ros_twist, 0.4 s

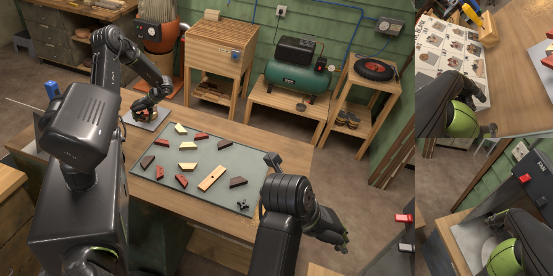R 490 -198 430, 0 0 -100, 100 0 0, 96, tips 15 -12 123, 21 106 124, 4 106 125, -13 107 122, -28 104 102. L 146 585 154, -3 -6 -100, 96 -29 -1, 23, tips 15 -20 124, 15 -73 125, 6 -43 74, -10 -40 66, -22 -39 59. Base. Camera 185 -458 991, 18 72 -67, 98 -19 7

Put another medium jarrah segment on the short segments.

right_twist: {linear: {x: 0.000, y: 0.000, z: 0.000}, angular: {x: 0.00, y: 0.00, z: 0.00}}
right_gripper: {position: 0.096}
right_thumb: {thumb_x: 0.000, thumb_y: 0.000, thumb_z: 0.000}
right_index: {index_x: 0.000, index_y: 0.000, index_z: 0.000}
right_middle: {middle_x: 0.000, middle_y: 0.000, middle_z: 0.000}
right_ring: {ring_x: 0.000, ring_y: 0.000, ring_z: 0.000}
right_little: {little_x: 0.000, little_y: 0.000, little_z: 0.000}
left_twist: {linear: {x: 0.072, y: -0.268, z: -0.077}, angular: {x: -0.35, y: 0.07, z: 0.29}}
left_gripper: {position: 0.023}
left_thumb: {thumb_x: 0.000, thumb_y: 0.000, thumb_z: 0.000}
left_index: {index_x: 0.000, index_y: 0.000, index_z: 0.000}
left_middle: {middle_x: 0.000, middle_y: 0.000, middle_z: 0.000}
left_ring: {ring_x: 0.000, ring_y: 0.000, ring_z: 0.000}
left_little: {little_x: 0.000, little_y: 0.000, little_z: 0.000}
cmd_vel: {linear: {x: 0.000, y: 0.000}, angular: {z: 0.000}}
